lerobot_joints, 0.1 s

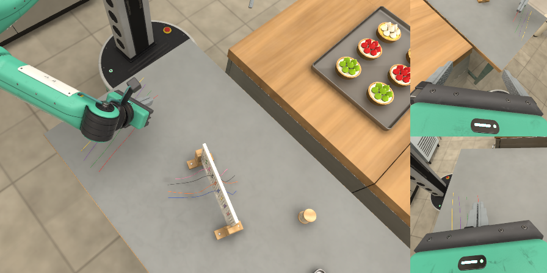R joints 101 75 -106 94 -39 83 -90, 512 -385 74, -18 72 -67, 97 23 -1, 1. L joints 59 36 -48 138 -117 80 31, 451 26 135, 39 -65 -65, -84 -55 4, 110. Torso joints 523. Camera 883 -610 828, -22 32 -92, 72 70 7
{"right_j1.pos": 100.8, "right_j2.pos": 75.2, "right_j3.pos": -105.7, "right_j4.pos": 94.2, "right_j5.pos": -39.5, "right_j6.pos": 82.7, "right_j7.pos": -90.5, "right_grip.pos": 1, "left_j1.pos": 58.7, "left_j2.pos": 36.0, "left_j3.pos": -47.9, "left_j4.pos": 138.4, "left_j5.pos": -116.7, "left_j6.pos": 80.1, "left_j7.pos": 31.2, "left_grip.pos": 100, "t1.pos": 522.6}

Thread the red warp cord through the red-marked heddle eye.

{"right_j1.pos": 100.9, "right_j2.pos": 75.2, "right_j3.pos": -105.6, "right_j4.pos": 93.8, "right_j5.pos": -39.8, "right_j6.pos": 82.3, "right_j7.pos": -89.9, "right_grip.pos": 5, "left_j1.pos": 58.7, "left_j2.pos": 36.0, "left_j3.pos": -47.9, "left_j4.pos": 138.4, "left_j5.pos": -116.8, "left_j6.pos": 80.1, "left_j7.pos": 31.2, "left_grip.pos": 100, "t1.pos": 522.6}
